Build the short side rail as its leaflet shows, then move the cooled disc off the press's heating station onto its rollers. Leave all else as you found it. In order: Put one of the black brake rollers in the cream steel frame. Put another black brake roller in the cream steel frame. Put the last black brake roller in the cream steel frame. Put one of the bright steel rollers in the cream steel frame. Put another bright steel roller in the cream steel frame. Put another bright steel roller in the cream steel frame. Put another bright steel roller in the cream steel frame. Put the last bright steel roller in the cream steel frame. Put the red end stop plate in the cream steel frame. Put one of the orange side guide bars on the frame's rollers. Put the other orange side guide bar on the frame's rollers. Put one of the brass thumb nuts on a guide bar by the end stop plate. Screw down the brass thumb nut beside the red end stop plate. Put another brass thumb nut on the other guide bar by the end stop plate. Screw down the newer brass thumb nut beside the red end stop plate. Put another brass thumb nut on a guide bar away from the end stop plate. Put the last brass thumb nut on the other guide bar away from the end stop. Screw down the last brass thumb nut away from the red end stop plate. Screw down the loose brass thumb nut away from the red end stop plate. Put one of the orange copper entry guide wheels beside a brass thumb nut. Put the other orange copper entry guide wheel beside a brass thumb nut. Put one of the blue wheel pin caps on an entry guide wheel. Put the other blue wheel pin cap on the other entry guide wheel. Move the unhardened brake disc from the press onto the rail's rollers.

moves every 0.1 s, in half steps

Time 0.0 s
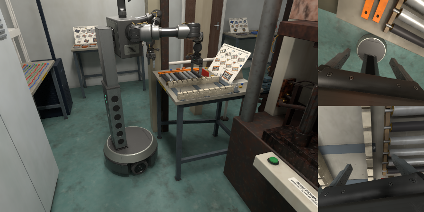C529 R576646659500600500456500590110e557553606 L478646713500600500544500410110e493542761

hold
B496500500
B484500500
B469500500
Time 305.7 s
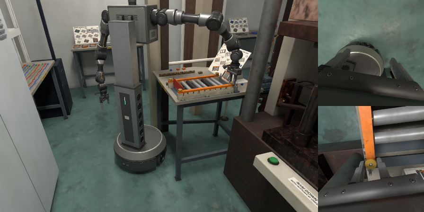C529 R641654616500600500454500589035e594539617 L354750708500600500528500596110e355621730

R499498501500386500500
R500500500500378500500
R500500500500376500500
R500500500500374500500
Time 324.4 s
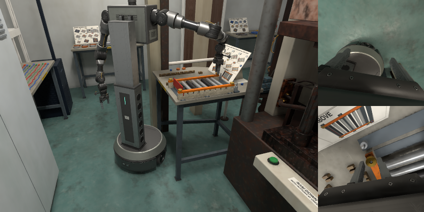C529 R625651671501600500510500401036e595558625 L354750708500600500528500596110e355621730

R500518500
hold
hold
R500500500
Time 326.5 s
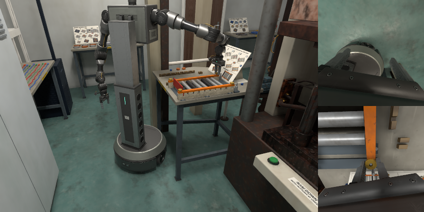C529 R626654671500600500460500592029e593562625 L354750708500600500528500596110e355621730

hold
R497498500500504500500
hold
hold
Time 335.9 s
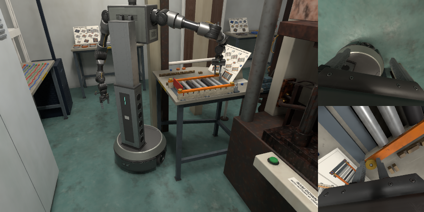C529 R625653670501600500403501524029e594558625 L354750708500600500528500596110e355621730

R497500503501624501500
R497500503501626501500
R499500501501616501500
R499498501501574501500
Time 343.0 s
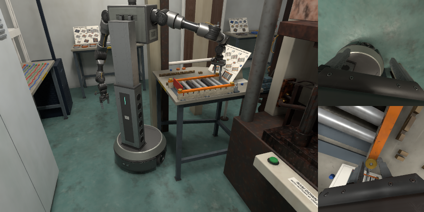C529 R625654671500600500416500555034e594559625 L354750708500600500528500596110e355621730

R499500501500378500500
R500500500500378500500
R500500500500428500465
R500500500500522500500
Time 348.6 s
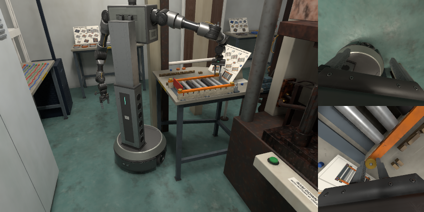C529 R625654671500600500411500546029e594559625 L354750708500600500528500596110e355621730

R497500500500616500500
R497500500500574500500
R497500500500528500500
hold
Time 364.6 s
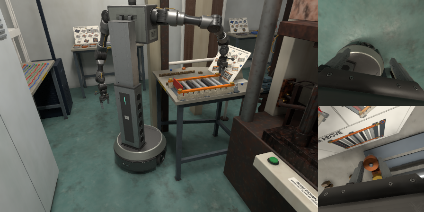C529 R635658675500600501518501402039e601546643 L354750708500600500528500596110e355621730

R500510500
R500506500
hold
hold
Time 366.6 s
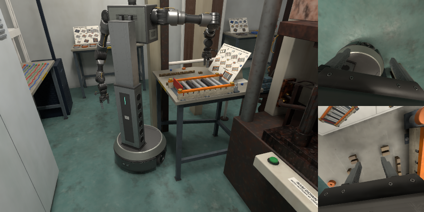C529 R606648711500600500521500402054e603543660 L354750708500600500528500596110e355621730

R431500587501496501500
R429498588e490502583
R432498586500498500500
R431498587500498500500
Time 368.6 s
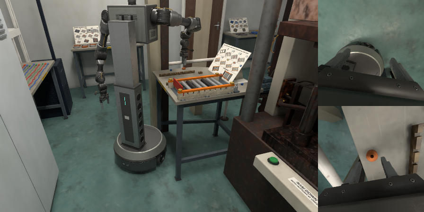C529 R562660766500600500527500404054e578556717 L354750708500600500528500596110e355621730

R503546494500498500500
R502554496
R499548499
R499532501
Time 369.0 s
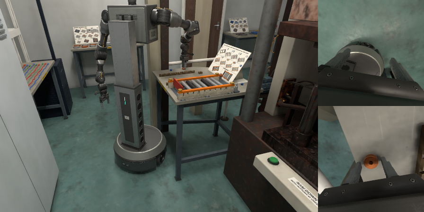C529 R562670765500600500527500404054e575563718 L354750708500600500528500596110e355621730

R499516501
R500506500
hold
hold
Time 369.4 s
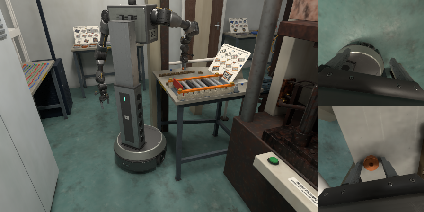C529 R562671765500600500527500404054e574564718 L354750708500600500528500596110e355621730

R500500500500500500477
hold
hold
hold
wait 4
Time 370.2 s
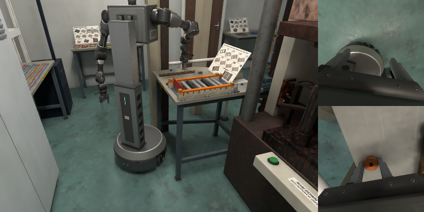C529 R562671765500600500527500404039e574564718 L354750708500600500528500596110e355621730

R500462500
R500424500
R501402499e534432487
R506406489500500500490e533436485
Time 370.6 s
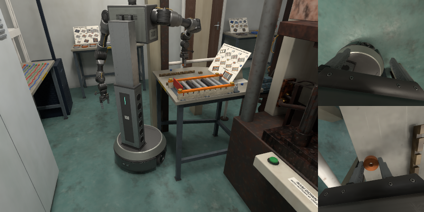C529 R562659765500600500527500404039e578556717 L354750708500600500528500596110e355621730

R521418467500502500500e544444462
R536440439e553456439
R549468418500504500500
R558488404
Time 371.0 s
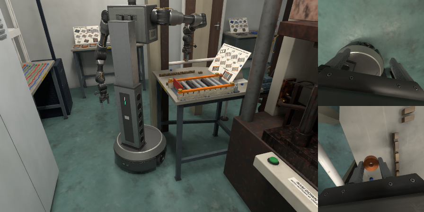C529 R569647755501600501526501403039e589547705 L354750708500600500528500596110e355621730

R558498399499504501500
R557500400
R557500400500504500500
R558500401
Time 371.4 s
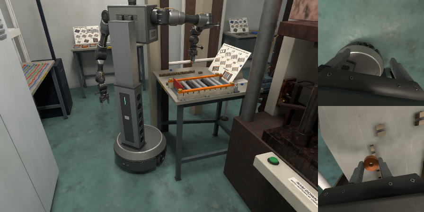C529 R581647734500600501523501403039e598546684 L354750708500600500528500596110e355621730

R558500401500504500500e524486397
R555500401e517484404
R558498401499504501500
R558498401
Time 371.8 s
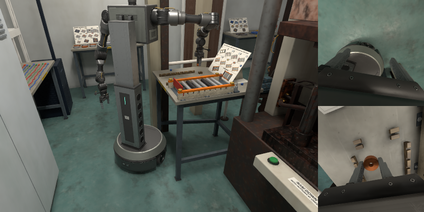C529 R593647714500600501521501402039e602543663 L354750708500600500528500596110e355621730

R558498401500504500500
R558500399
R558500401500504500500
R558500401499504499500
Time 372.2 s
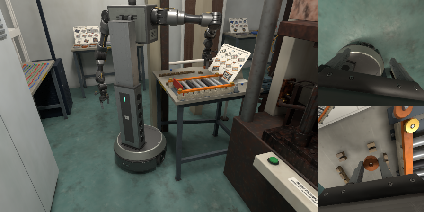C529 R606647693499600501519501402039e602542643 L354750708500600500528500596110e355621730

R558498401499504499500
R557498403
R557498403500504500500
R558500401
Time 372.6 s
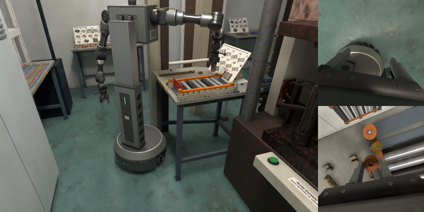C529 R618647673500600500517500401039e599540628 L354750708500600500528500596110e355621730

R558500399500504500500
R558500401
R557498403500504497500
R557498403499504499500
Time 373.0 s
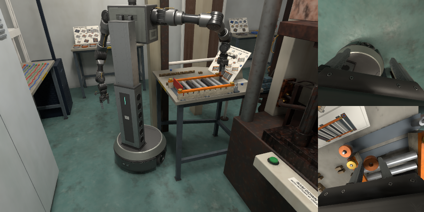C529 R631647652500600501514501401039e595539619 L354750708500600500528500596110e355621730

R558498401499504499500
R558498399
R558500399499504499500
R557502403500504500500
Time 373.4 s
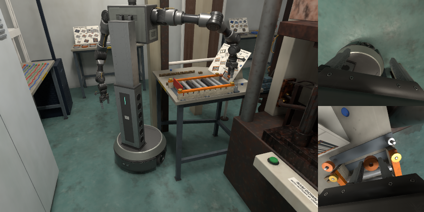C529 R643647632500600500512500401039e595540618 L354750708500600500528500596110e355621730

R552514415
R542524431499502499500
R524520458
hold
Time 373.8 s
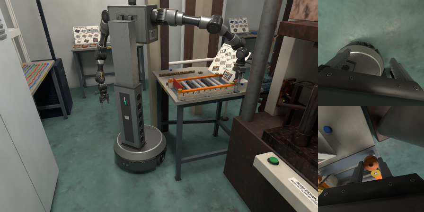C529 R652651617500600500510500401039e597545624 L354750708500600500528500596110e355621730

hold
hold
hold
hold
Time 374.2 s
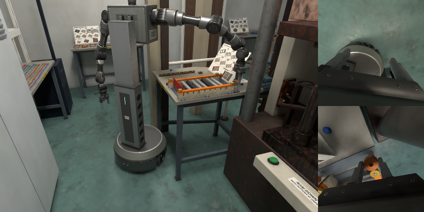C529 R652651617500600500510500400039e597545624 L354750708500600500528500596110e355621730

hold
hold
R497500500
R496502498501500501500
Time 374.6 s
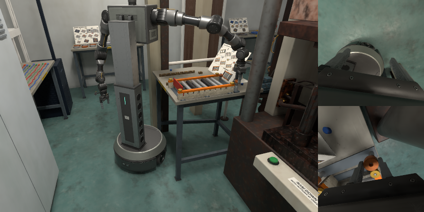C529 R652651617500600500510500400039e597545624 L354750708500600500528500596110e355621730

R499506499
R500510500
R500512500
R500510500
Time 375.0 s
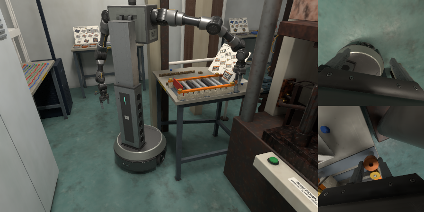C529 R652653617499600501510501401039e597547625 L354750708500600500528500596110e355621730

R500510500
R499510501
R499510501
R500510500
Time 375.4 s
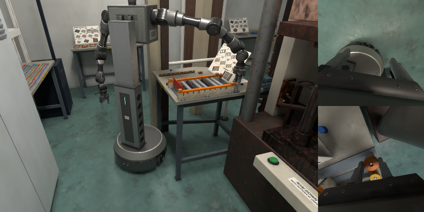C529 R652656617499600500510501400039e597549626 L354750708500600500528500596110e355621730

R500510500
R499510501
R499510501
R499510501
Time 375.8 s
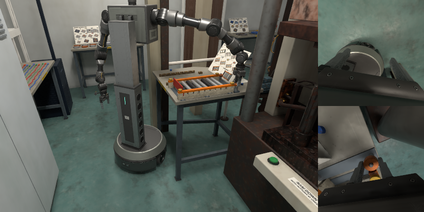C529 R652658617499600501510501400039e597551628 L354750708500600500528500596110e355621730

R499508501
R499504501
hold
hold
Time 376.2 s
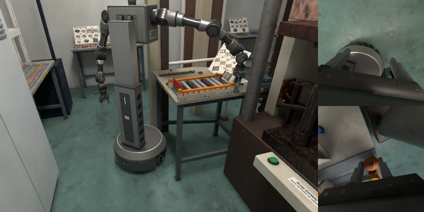C529 R652659617500600500510500400039e597552628 L354750708500600500528500596110e355621730

R500500500500500500500
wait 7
R500500500500500500510
hold
hold
hold
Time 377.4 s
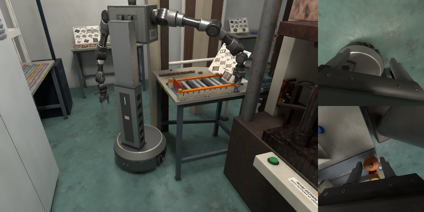C529 R652659617500600500510500400049e597552628 L354750708500600500528500596110e355621730

R499492501
R496460507
R487436518500500500487
R459444544
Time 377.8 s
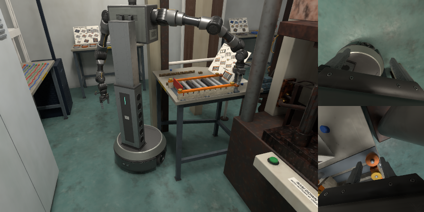C529 R651652619500600500510500400047e597545624 L354750708500600500528500596110e355621730

R434468570501498501500
R424486585501496501500
R424496588499496501500
R422500592499496501500
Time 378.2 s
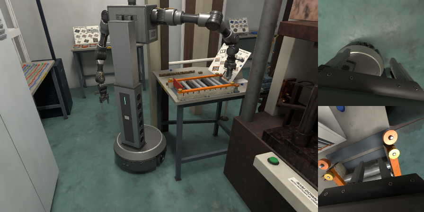C529 R636648634500600500512500401036e593538614 L354750708500600500528500596110e355621730

R422500590
R422500587501498501500
R421500588501496501500
R421500588
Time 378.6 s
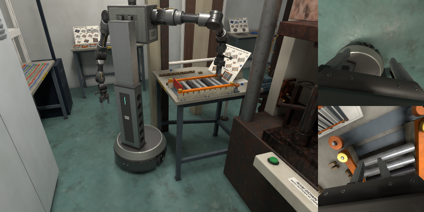C529 R620648653500600500514500401036e593538615 L354750708500600500528500596110e355621730

R424500588501496501500
R424500588
R422500590500496500500
R424498588
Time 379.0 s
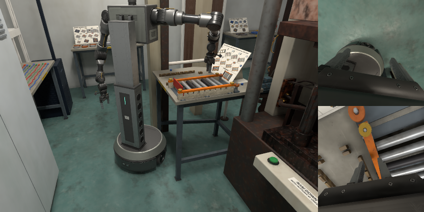C529 R603648671500600500516500401036e597540623 L354750708500600500528500596110e355621730

R422498590500498500500e525518576
R421500588501496501500e523514586
R422498590
R422500587499496501500
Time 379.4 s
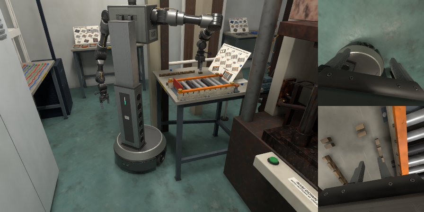C529 R587648689500600501519501402036e601544640 L354750708500600500528500596110e355621730

R424500588
R422500590500496500500
R424500588
R422498587500496500500
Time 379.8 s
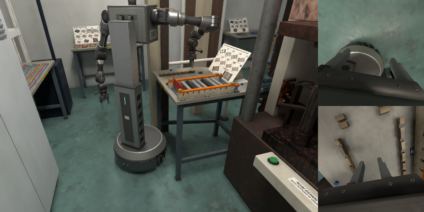C529 R571648707500600500521500402036e602549664 L354750708500600500528500596110e355621730

R422498587e481514622
R424498588501498501500e471512621
R422500590500496500500e464514619
R422500587500496500500e455514613
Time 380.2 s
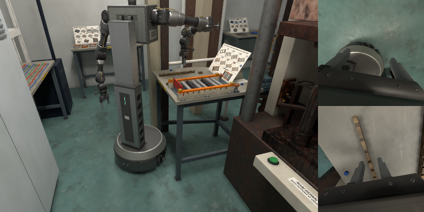C529 R554647726500600500523500403036e596552689 L354750708500600500528500596110e355621730

R422498587e447512610
R424498588500498500500e441504607
R421500588500496500500e434490608
R424506585500496500500e429490600
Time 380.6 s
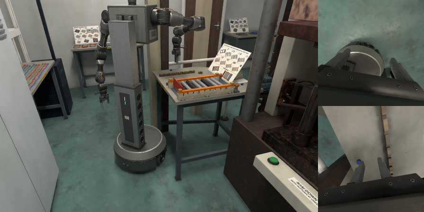C529 R538647743500600500525500403036e583553712 L354750708500600500528500596110e355621730

R430516580500496500500e430504583
R452546554e443532551
R477566528e464542523
R494550508e484534504
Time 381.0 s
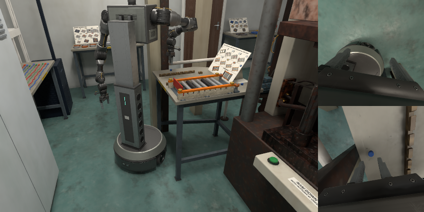C529 R527656756500600499527499404036e570558724 L354750708500600500528500596110e355621730

Re497516497
R501500499503500500500
hold
hold
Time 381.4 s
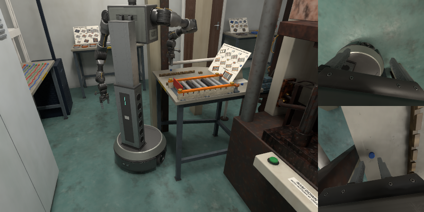C529 R527658756500600500527501404036e570560724 L354750708500600500528500596110e355621730

R500514497
R502534496
R500552494
R500556497
